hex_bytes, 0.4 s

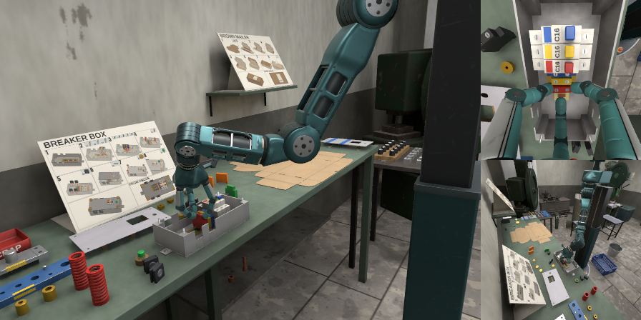R -145 373 814, 3 100 7, 35 5 -94, 23, tips 0 -23 153, 23 13 153, -9 5 147. Base. Camera 433, -1 27 96, 100 6 0

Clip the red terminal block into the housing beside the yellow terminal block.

7FB7FC855800800800F14800800800800800800800800800800800800
